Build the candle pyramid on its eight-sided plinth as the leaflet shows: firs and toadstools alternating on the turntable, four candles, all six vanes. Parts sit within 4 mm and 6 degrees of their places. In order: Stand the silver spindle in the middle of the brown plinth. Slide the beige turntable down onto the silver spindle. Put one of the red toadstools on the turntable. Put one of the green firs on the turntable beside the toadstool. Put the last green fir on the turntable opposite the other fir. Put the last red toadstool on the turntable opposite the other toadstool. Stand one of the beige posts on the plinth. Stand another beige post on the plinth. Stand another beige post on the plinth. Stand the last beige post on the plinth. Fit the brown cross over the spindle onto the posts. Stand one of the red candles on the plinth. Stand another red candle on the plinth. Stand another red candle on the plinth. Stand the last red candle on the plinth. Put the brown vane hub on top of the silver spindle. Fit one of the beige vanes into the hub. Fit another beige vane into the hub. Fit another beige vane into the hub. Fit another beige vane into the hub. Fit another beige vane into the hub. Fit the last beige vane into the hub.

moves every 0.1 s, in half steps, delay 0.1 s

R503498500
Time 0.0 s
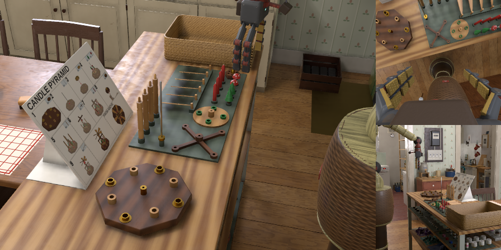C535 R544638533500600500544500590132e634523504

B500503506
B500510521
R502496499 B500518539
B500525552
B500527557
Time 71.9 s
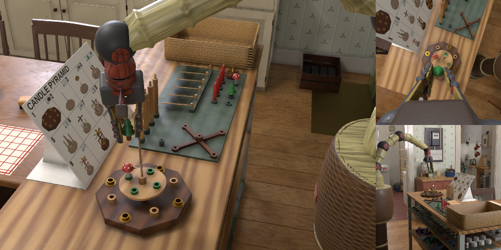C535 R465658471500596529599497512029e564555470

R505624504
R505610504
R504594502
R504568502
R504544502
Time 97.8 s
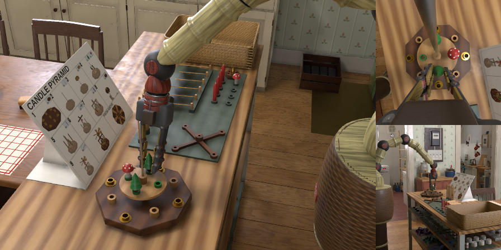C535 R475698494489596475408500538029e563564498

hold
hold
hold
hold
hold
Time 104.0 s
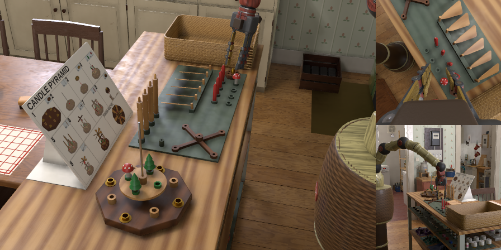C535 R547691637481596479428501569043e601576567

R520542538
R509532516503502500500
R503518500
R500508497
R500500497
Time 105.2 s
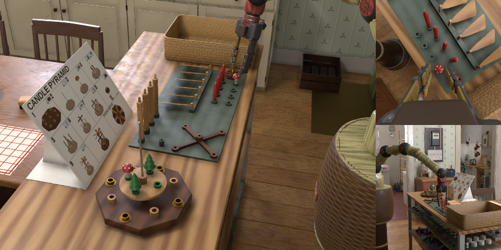C535 R552701648481596480430501571043e602587574

R501496494
hold
hold
hold
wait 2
R499504498
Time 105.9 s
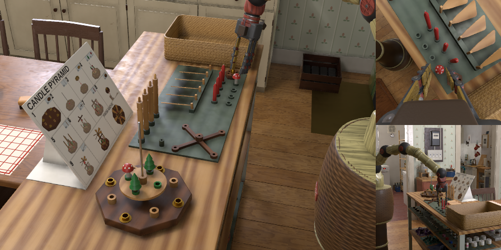C535 R552701647481596480430501571043e602586574

R499512498
R497526500
R497530500503500500500
R499532498
R500524497
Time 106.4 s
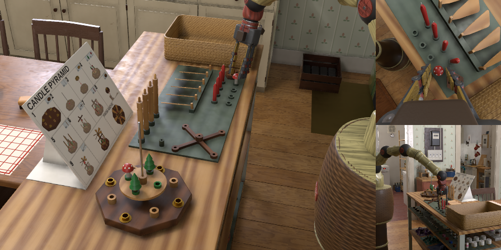C535 R552707647481596480430500571043e601590575

R502514496
R503504498
R503500498
R502498496500500500460
R500496497500500500460
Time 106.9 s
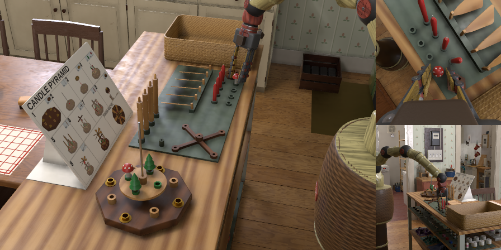C535 R552711647480596481430500571043e601592576

R500496497500500500460
hold
R502496496500500500463
hold
hold
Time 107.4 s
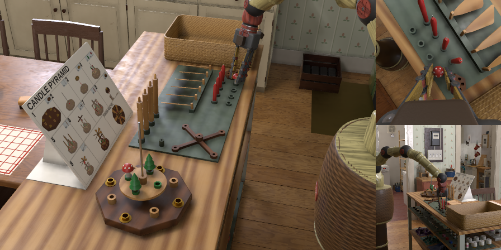C535 R551711647481596481430500571030e601592576

hold
hold
hold
R502486499
R500472497
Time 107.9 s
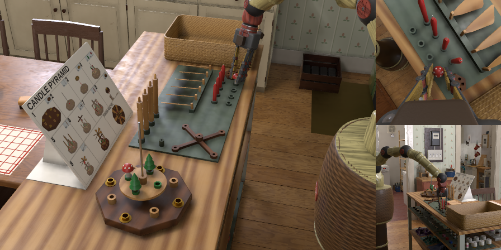C535 R551711647481596480430500571029e601592576

R500446493
R497428485
R487414465500504500500
R477416440500506500500
R465430414500510500500
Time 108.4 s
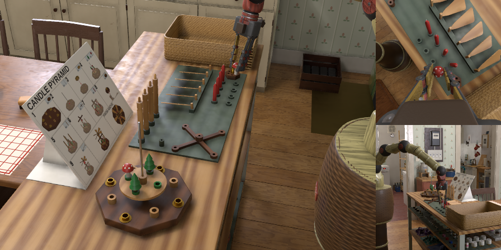C535 R549695643480596482431500573029e602582571

R457450395500512500500
R453472383497512500500
R452482382497512500500
R452490382497512500500
R451490383498512501500
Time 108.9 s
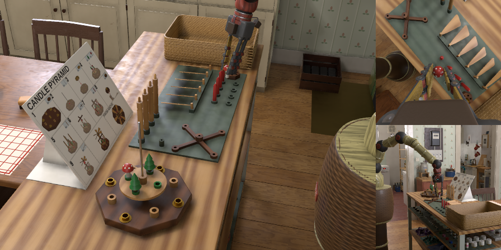C535 R539686617479596484439500579029e599563552

R451490380498512501500
R451488380498512501500
R451488380498514501500
R451490380498514501500
R451490380498512501500
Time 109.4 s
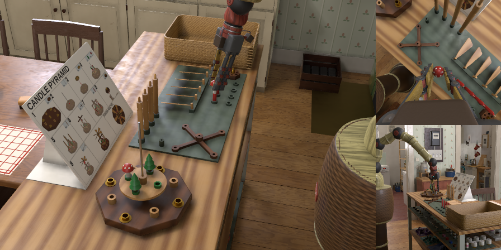C535 R524685582476596487450500587029e596552533

R451490380497512500500
R451490380497512500500
R451490380498512501500
R449490381498514501500
R449490381498514501500
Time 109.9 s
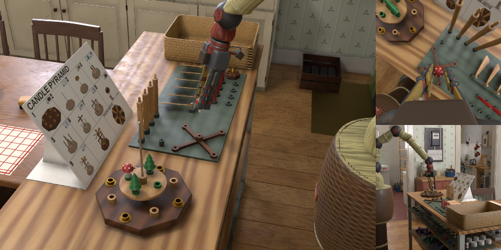C535 R511683550475596490461500592029e594546516

R449490381498512501500
R451490383498512501500
R451488383498512501500
R451490383498512501500
R451490383498512501500
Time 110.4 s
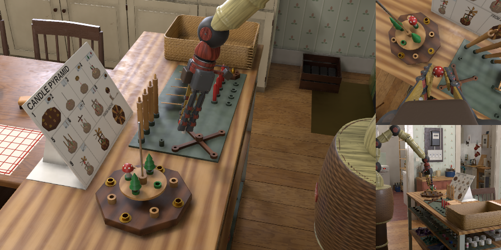C535 R498681518474596493473500596029e590543502

R449492384498512501500
R449498384498512501500
R452506389498512501500
R460518406498510501500
R470530428498508501500
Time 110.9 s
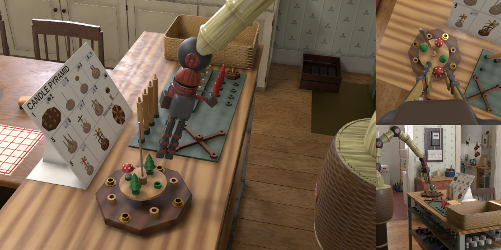C535 R486681489473596496483500599029e583545488

R482536458498506501500
R492530481
R499520496
R501508502
R502502503
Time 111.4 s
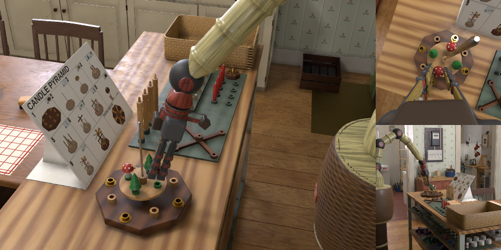C535 R481690478473596496488500599029e576550483

hold
hold
hold
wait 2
R503496505
R503496508
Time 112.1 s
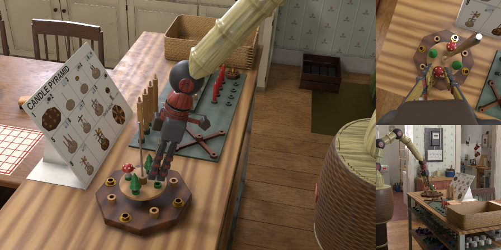C535 R481691478473596496488500599029e575550483

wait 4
R503496500
hold
hold
R504500499
R506504498
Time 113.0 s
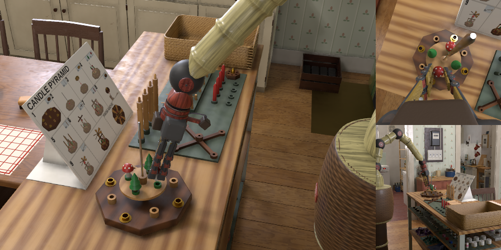C535 R481690479473596496488500599029e575550483

R506508498
R504508499
R504504502
R502502503
R504502502
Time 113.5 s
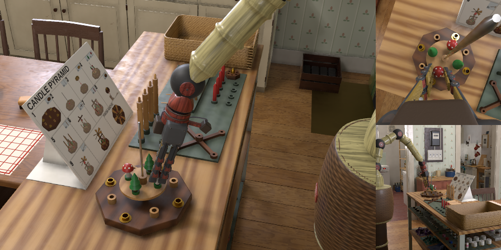C535 R482693478473596496488500599029e574551483

R503504500
R503508500
R501510502
hold
hold
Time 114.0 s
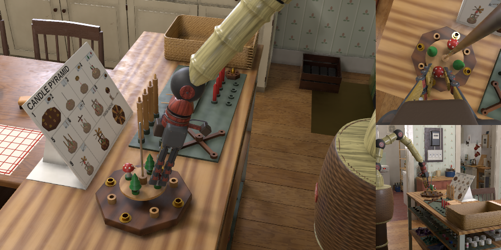C535 R482695478473596496488500599029e573553483

R504496502
hold
hold
hold
hold
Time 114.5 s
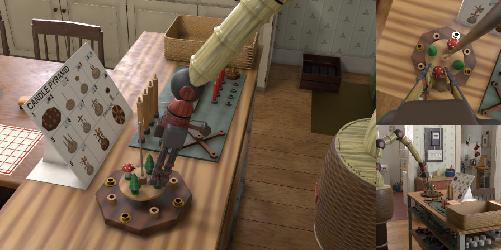C535 R482696478473596496488500599029e573553483

R503498500
R503498500500500500514
R503498500
hold
hold
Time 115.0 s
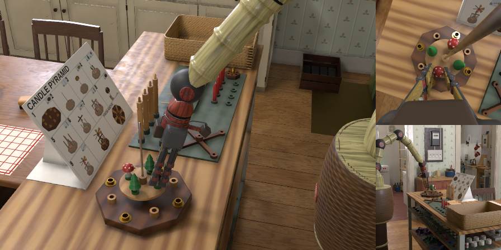C535 R482696478473596496488500599029e573553483

hold
hold
hold
hold
R503486500
R503472500
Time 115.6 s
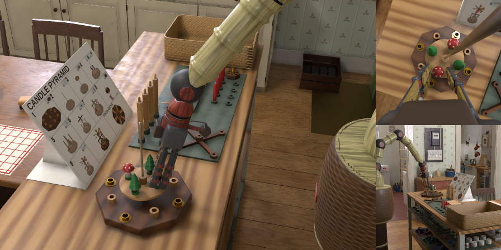C535 R482696478473596496488500599043e573553483

R502450503
R504434509500498500491
R508424529499494498500
R514428554500488497500
R518438583501482494500
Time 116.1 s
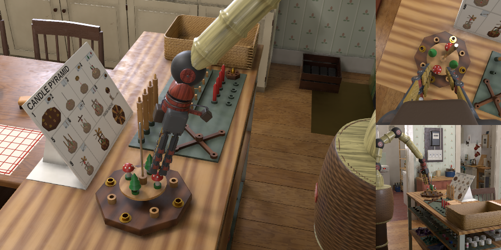C535 R482685479473596496486500599043e580546484

R521450605501476494500
R521464618501472494500
R513470621503472493500
R497472620503472493500
R482472619504470495500
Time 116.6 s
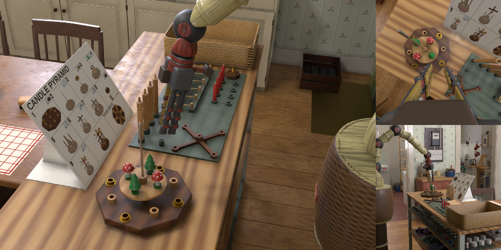C535 R486671508479597491464501593034e585543496

R464474614504470495500
R449474608505470494500
R436480600507472495500
R433488592506474498500
R443506575504478499500
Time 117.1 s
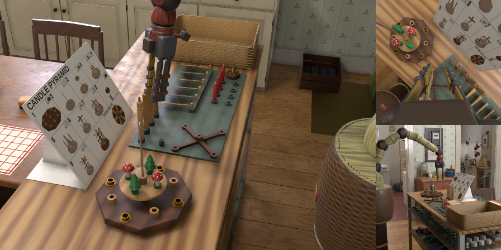C535 R474665537487599489440501580034e573551510

R458522558504484499500
R476530535503490500500
R489528515
R500520503
R503508498
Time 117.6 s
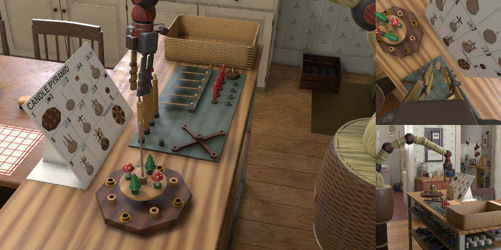C535 R464671551490599489430500571034e562564519

R503502498
hold
hold
hold
hold
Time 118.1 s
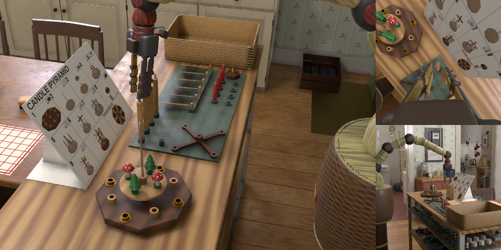C535 R464672551489599490430500571034e561564519

hold
R502496496
hold
hold
R503496498
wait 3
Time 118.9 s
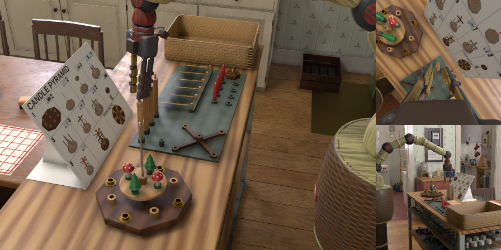C535 R464672550489599490430500571034e561564518

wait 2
R503506500
R504518499502498499500
R505536497
R502550496
R503566498
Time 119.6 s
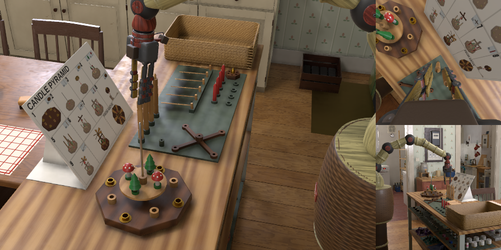C535 R464678550490599491429500571034e560566519

R503574498500500500500
R505574497
R503564498
R503546500
R504532499
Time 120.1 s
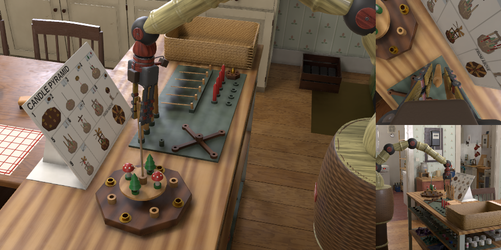C535 R464697550491599490429500571034e555575520

R504516499
R503508498
hold
hold
R503496500500500500466
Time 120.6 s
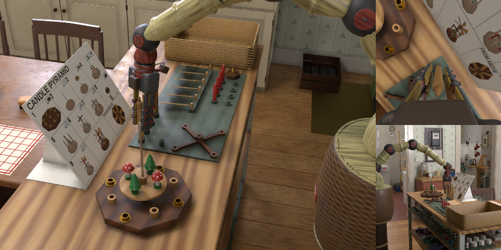C535 R464701550490599490429500571034e554577521

hold
hold
R502496499
hold
hold
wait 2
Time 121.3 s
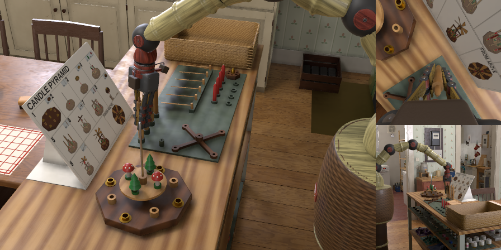C535 R464701550490599490429500571017e554577521

hold
hold
hold
hold
R503486500
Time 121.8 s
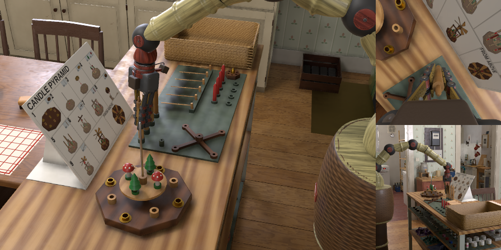C535 R464701550490599490429500571016e554577521

R503472498
R501450494
R501436487500496500500
R495428462500490500500
R488432432499484498500
